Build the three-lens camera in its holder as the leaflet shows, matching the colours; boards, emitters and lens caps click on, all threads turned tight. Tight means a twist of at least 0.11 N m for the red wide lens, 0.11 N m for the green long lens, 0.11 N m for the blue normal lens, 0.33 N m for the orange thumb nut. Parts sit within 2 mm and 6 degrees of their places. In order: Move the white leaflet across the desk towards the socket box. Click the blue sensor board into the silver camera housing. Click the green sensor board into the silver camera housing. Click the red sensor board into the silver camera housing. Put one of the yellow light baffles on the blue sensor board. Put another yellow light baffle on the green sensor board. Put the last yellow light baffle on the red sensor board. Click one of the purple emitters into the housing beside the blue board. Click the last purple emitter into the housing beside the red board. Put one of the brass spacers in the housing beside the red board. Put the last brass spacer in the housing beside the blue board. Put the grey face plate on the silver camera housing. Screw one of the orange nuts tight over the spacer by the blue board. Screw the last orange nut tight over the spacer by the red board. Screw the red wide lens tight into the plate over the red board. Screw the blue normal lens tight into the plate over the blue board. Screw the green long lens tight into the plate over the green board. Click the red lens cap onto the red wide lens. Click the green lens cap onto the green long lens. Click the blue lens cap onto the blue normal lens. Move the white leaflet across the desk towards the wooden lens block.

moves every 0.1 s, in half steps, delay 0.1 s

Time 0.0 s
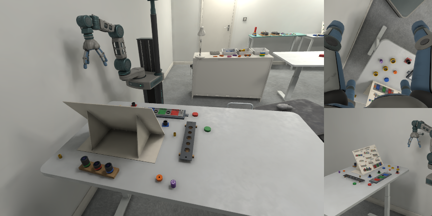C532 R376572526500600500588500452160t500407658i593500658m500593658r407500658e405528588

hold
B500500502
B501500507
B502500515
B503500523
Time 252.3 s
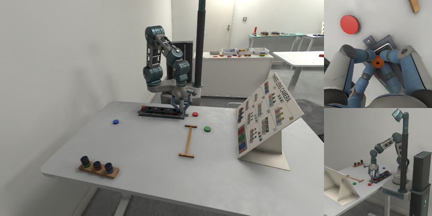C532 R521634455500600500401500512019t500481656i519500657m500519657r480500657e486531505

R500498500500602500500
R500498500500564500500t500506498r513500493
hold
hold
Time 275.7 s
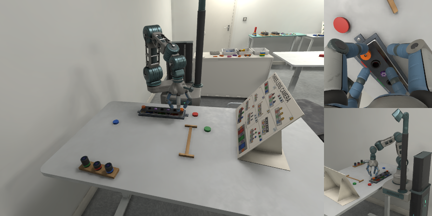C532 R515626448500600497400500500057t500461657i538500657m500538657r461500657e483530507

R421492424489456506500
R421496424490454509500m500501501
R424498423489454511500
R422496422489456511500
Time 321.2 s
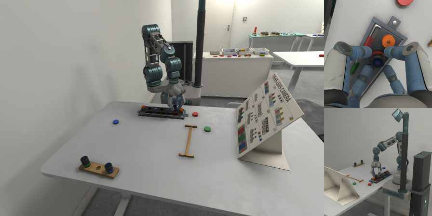C532 R511630457500600500462500408040t500470657i529500657m500530657r470500658e480529512

R500500500502396501500
R500500500502396501500
R500500500500394500500
R500500500500394500500
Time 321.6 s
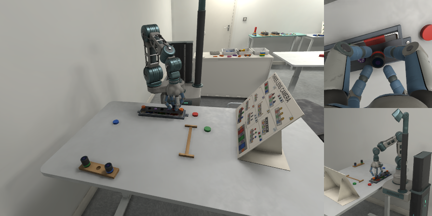C532 R511630457500600500547500412040t500470657i529500657m500530657r470500658e479529511

R500500500499396502500
R500500500499396502500
R500500500500394500500
R500500500500394500500
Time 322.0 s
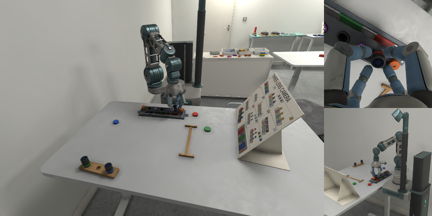C532 R511630457500600500592500461040t500470657i529500657m500530657r470500658e478529511

R500500500500396500500
R502500501499396502500
R500500500499394502500
R500500500500394500500
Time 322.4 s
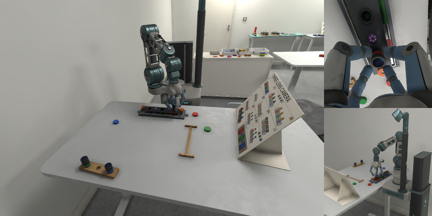C532 R511630457500600500589500546040t500470657i529500657m500530657r470500658e478529510

R500500500500396500500
R500500500500396500500
R500498500500418500500
R500498500500458500500
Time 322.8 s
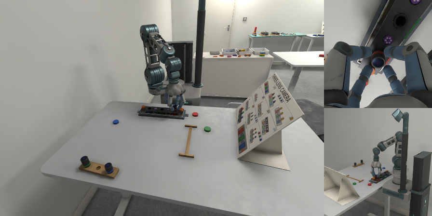C532 R511630457501600500540500592040t500470657i529500657m500530657r470500658e478529510

R500500500
hold
hold
R499500502499506502500t500510500i495500500m500495500r505500500
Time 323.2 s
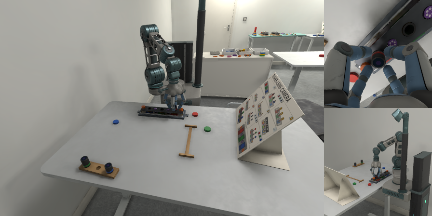C532 R511630457501600500522500598040t500470657i529500657m500530657r470500658e478529510

R500502500499512502500
R500502500500524500500t500504500i495500500r505500500
R500502500501542498500i495500500m500495500r506500500
R499502502500572500500i495500500m500495500r505500500
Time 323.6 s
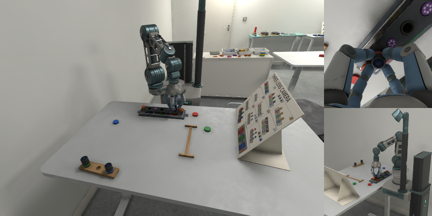C532 R511631457500600500535500594028t500477657i524500657m500525657r475500658e478529510

R500502500500598500500t500501499i499500499m500499499r501500499
R500500500500610500500t500506498i494500497m500494497r507500496e507500503
R500500500500612500500t500510496i487500493m500488494r513500493
R500500500500612500500t500511495i483500491m500484492r516500492
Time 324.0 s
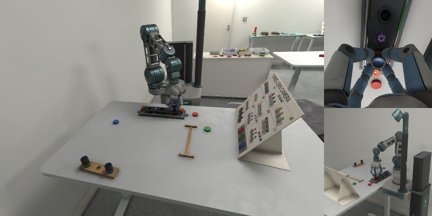C532 R511631457500600500582500557027t500478657i523500657m500524657r477500657e478529510

R501500498500612500500t500510496i484500493
R501498498498612499500r515500493
R500498500498612499500i485500493
R501500498501610498500
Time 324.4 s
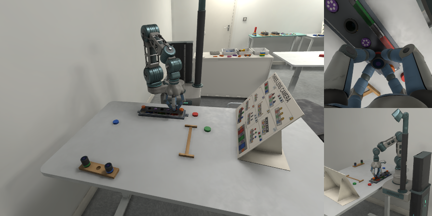C532 R511631457499600500597501477024t500479657i522500657m500522657r478500657e479529511

R501500498501610498500
R501498498500612500500
R501498498500612500500
R501500498498612499500e508502508
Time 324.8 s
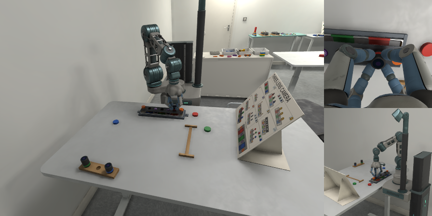C532 R511631458499600500549501413024t500479657i522500657m500522657r478500657e479529510

R501500498498612499500
R501498498498612499500
R499500497500612500500
R499500497498612499500
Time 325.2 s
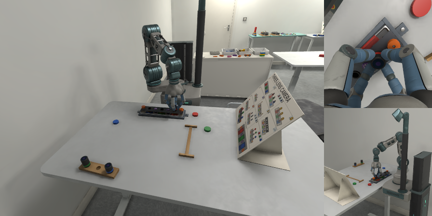C532 R511631458499600501469500405024t500479657i522500657m500522656r478500657e481529511

R499500497498612499500
R499498497498612499500
R499500497500612500500
R498500499500612500500
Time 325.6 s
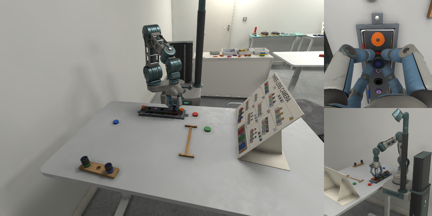C532 R511631458500600501409500458024t500479657i522500657m500522656r478500657e481529512

R498498499500606500500e506504511
R498500499498568499500
R500500500498526499500
hold
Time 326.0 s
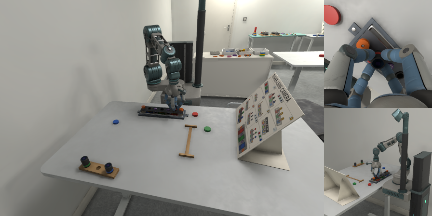C532 R511631457500600500403500525024t500479657i522500657m500522656r478500657e482530513

hold
R500498500t500508496i489500495m500490495r511500495
Rt500503499i496500499m500496499r504500499
R500496500t500499500i501500500m500501500r499500500
R500492500t500497500i503500500m500503500r497500500
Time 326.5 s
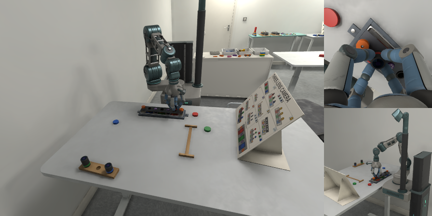C532 R511631457501600500404501526025t500479657i522500657m500522656r478500657e482530513

R498478499t500495500i505500500m500505500r495500500
R495462496500498500500t500483500i516500500m500517500r484500500
R481456473497484501500t500486500i514500500m500513500r486500500
R464462446495470502500i510500500m500509500
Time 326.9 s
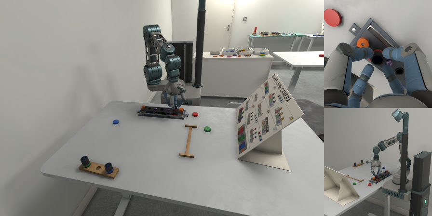C532 R510626457501600500404501526040t500471657i529500657m500529657r471500657e481530515

R447474424492458503500
R440486416491452507500m500501501r499500500
R436494410490450509500
R436498408490448509500
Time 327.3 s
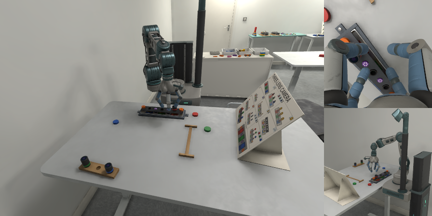C532 R499620440499600494400498494058t500461657i538500657m500538657r461500657e480530508

R436500408490448509500
R436498410491448511500
R436498410490448513500
R436500408492448514500
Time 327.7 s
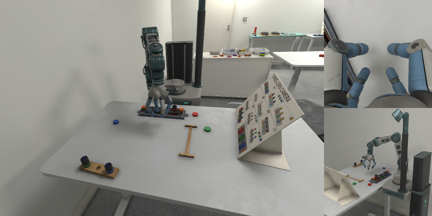C532 R487620423497599488408492461058t500461657i538500657m500539658r461500657e480532499

R436500408491448516500
R436498408491450516500e489528443
R436498408493450517500
R436500408492450518500
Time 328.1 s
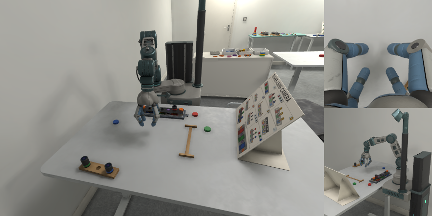C532 R473619403493598481431481430058t500461657i538500657m500539658r461500657e478536486

R437500407492450518500
R438498409493450521500
R436498408495450522500
R437500407495452522500
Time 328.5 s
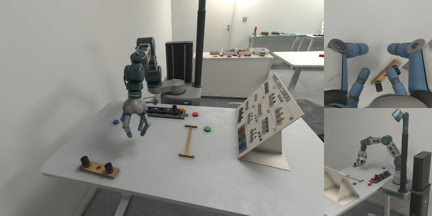C532 R459619384489596474464471411058t500461657i538500657m500539658r461500657e475543471

R437500407495452522500
R437498411496452524500
R441498413496454524500
R445500419497458523500
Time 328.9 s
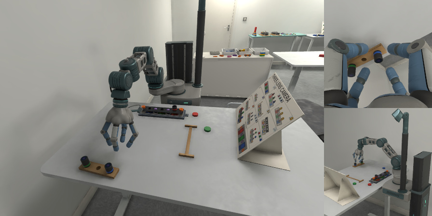C532 R446618364485593467503467406058t500461657i538500657m500539658r461500657e472552456

R453500431496466520500
R464500446498472516500
R477500462497482512500
R486500477499490508500
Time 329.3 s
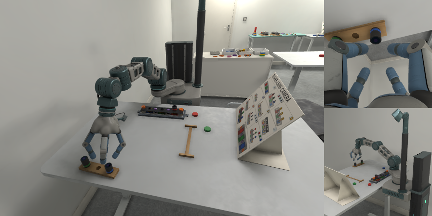C532 R435618349482591462534469411058t500461657i538500657m500539658r461500657e470563441

R494500489
hold
hold
hold
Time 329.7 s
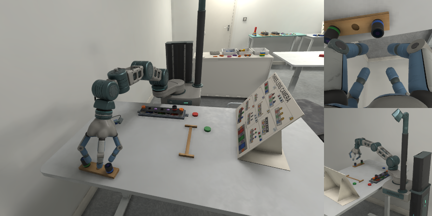C532 R434618346481590461537470412058t500461657i538500657m500539658r461500657e470565440

R499514502e495508507
R501530503
R498540504
R501542503
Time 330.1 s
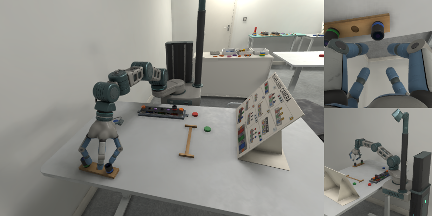C532 R434622347481590461537469412058t500461657i538500657m500539658r461500657e469566441

R501538503
R499532502
R500528500
R501526498
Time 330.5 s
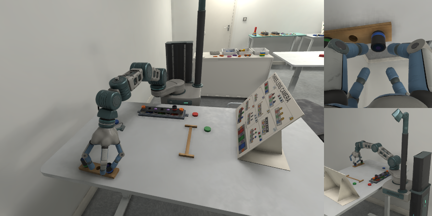C532 R434629347481590461537470412058t500461657i538500657m500539658r461500657e468567441

R500522500
R499514502
R499508502
hold
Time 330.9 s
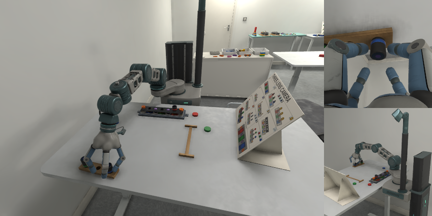C532 R434634347481590461537469412058t500461657i538500657m500539658r461500657e468568441

R500500500
hold
Rt500506500i496500501
hold
hold
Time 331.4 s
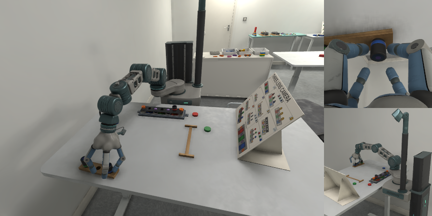C532 R434634347481590461537469412054t500466657i536500658m500539658r461500657e468568441

Ri495500500
Ri495500500
Ri495500500
Rt500501501i495500500
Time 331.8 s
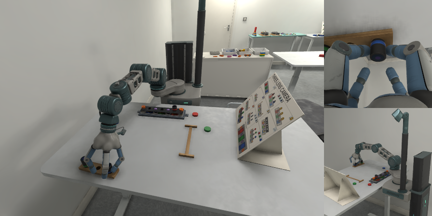C532 R434634347481590461537469412053t500467657i532500659m500539658r461500657e468568441

Ri494500499
Rt500502501i493500499
Rt500502500i492500498
Rt500503499i491500497
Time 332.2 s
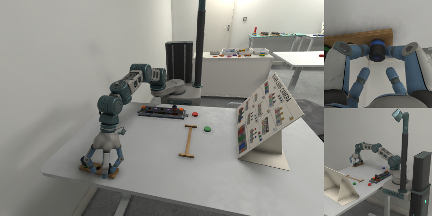C532 R434634347481590461537469412053t500467659i530500659m500539658r461500657e468568441

Rt500504497i491500497
hold
R500498500
R500484500
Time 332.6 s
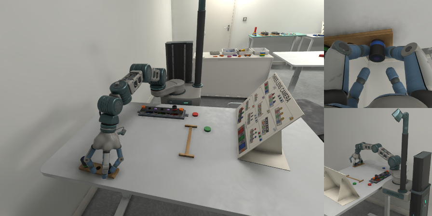C532 R434634347481590461537470412053t500467657i529500659m500539658r461500657e468568441

R501468503
R510458517
R520460534500498500500
R533480557
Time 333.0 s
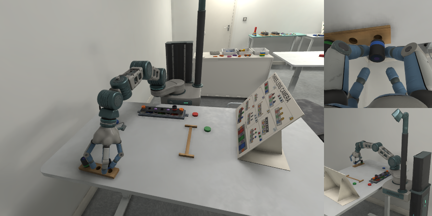C532 R435628349481590461537469412053t500467657i529500659m500539658r461500657e468565443

R541502573e506452574
R542512576
R537512567
R532512552
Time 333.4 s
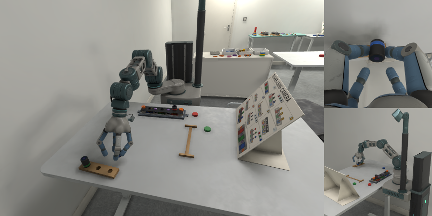C532 R443628364481589460538469413053t500466657i528500659m500539658r461500657e470555457

R526510541
R516506530501498498500
R508502518
R503500508
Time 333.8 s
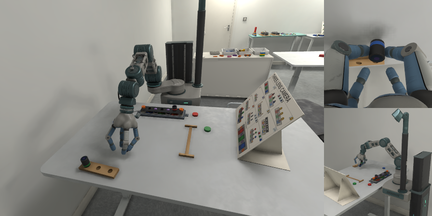C532 R448630372481590460538469413053t500466657i528500659m500539658r461500657e471550466

hold
hold
hold
R501512498
R501524498
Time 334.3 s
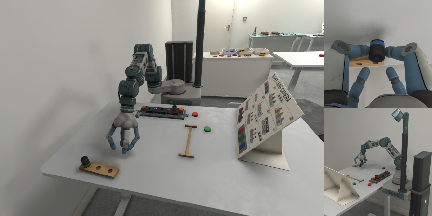C532 R448630373482590460538469413053t500466657i528500659m500539658r461500657e471549466

R500528500
R500524500
R502520501
R500514500
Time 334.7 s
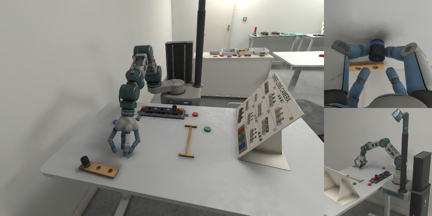C532 R448635373482590460538469413053t500466657i528500659m500539658r461500657e471551465

hold
Rt500501501i497500499
Rt500502501i496500498
Rt500503501
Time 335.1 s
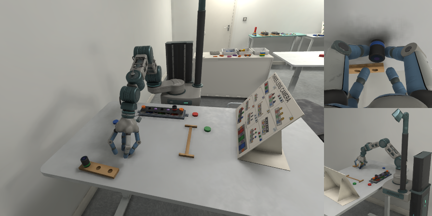C532 R448636373482590460538469413053t500466657i528500659m500539658r461500657e471551465

Rt500503500
R500500500t500501500i499500500
R500496500t500499499i501500500m500501500r499500500
Rt500496499i503500500m500504500r496500500
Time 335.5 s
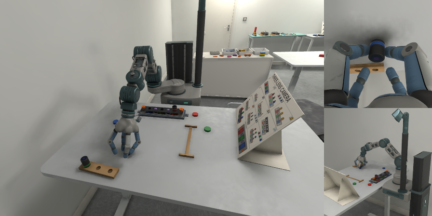C532 R448636373482590460538469413053t500466659i529500658m500539658r461500657e471551465

R500494500t500495499i505500500m500506500r494500500
R500478500t500493499i514500499m500504500r496500500
R500462500t500496500i511500499m500500499r501500500
R500454500t500498500i507500499m500498500r502500500
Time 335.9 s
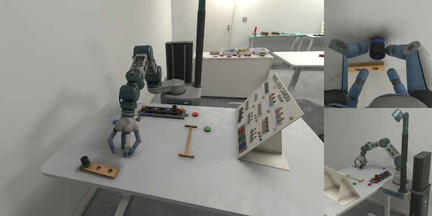C532 R448634373482590460538469413064t500460658i535500658m500543658r457500657e471550465

R501452498i501500500
R503462499m500499500
R500474500i499500500
hold
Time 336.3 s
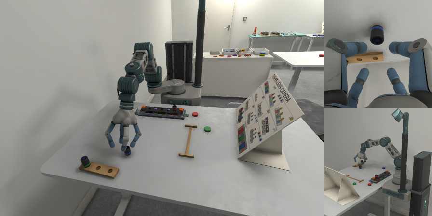C532 R448625373482590460538469413064t500458658i542500658m500542658r458500657e472547467

hold
hold
hold
R502500501504494502500t500511500i494500500m500490500r511500500
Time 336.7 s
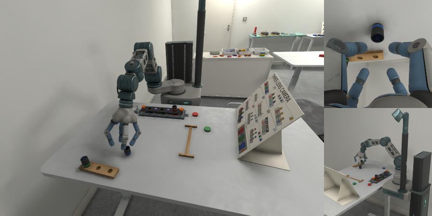C532 R448623373482590460538469413064t500458658i541500658m500541657r458500657e472547467

R502500501509486504500
R502500501515476506500t500506500i494500500m500495500r505500500
R501500503518468508500t500503500i494500500m500496500r503500500
R500502504521462507500t500502499i498500499m500498499r502500499e494516478
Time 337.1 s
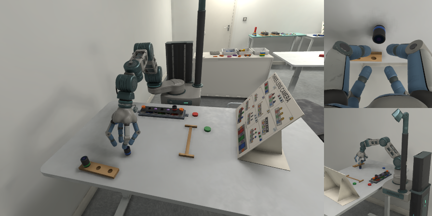C532 R448623373484592465550477417046t500468658i535500658m500533657r467500657e472547466

R500502504522458505500t500507498i491500497m500490497r510500497
R498502504522456505500t500501500i498500500m500499500r501500500
R501502503522456505500t500498501
R503502503523456503500
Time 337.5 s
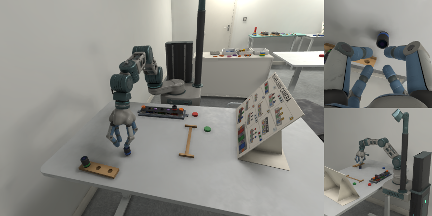C532 R448624374489596476575492434038t500472657i530500657m500528656r472500656e471550461

R501504503522456500500
R501504503520456500500
R500504504518456499500
R501502503516460498500
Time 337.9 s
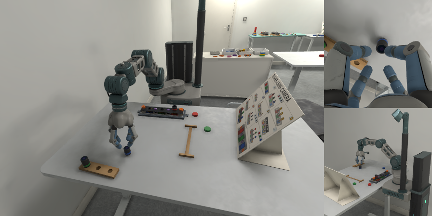C532 R449625375495599488592500462042t500469658i531500657m500531657r469500657e470554454

R501500503514464497500
R501502503512470496500
R499502502510476498500
R499502502507484499500
